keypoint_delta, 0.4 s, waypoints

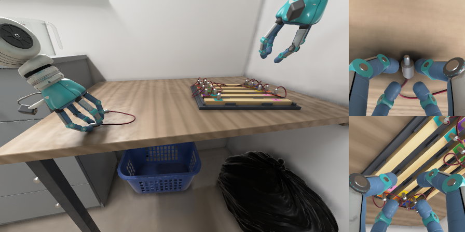R 282 14 394, -2 93 38, -1 -38 93, 34, tips 0 -24 123, 24 0 123, 0 24 123, -24 0 123. L -230 186 308, 40 90 15, -84 30 44, 27, tips 0 21 122, 21 0 122, 0 -19 122, -19 0 122. Base. Head -14 29. Camera 204, 0 48 88, 100 0 0

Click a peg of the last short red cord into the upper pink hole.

R394511500486501475429513450i500500500m500499500r500500501 L497492500490504504509497494t500506502i504500501m500495501r495500501 B500500500
